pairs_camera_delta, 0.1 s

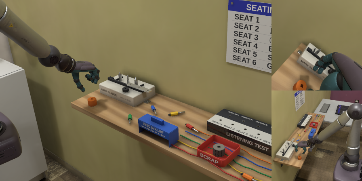R -187 -24 1422, 23 79 58, 65 -56 51, 45, tips 15 17 125, 24 77 125, 6 77 125, -10 40 66, -21 39 60. Base. Camera 701, -8 -89 -45

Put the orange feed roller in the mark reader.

position x=+0 y=+23 z=+15 rotation rx=-2.3 ry=-1.4 rz=+1.9 thumb thumb_x=+0 thumb_y=+0 thumb_z=+0 index index_x=+0 index_y=+0 index_z=+0 middle middle_x=+0 middle_y=+0 middle_z=+0 ring ring_x=+0 ring_y=+0 ring_z=+0 little little_x=+0 little_y=+0 little_z=+0 | base forward=+0 left=+0 turn_left=+0.0
